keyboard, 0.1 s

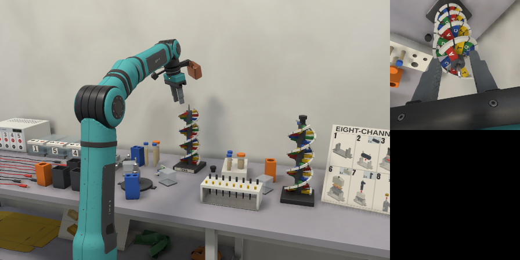R -75 258 1539, 16 97 16, -55 -5 83, 39. Base. Camera 590, 0 25 97, 100 1 0

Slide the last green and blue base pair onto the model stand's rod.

> a13 f10 s4 i1 e9 j1 z3
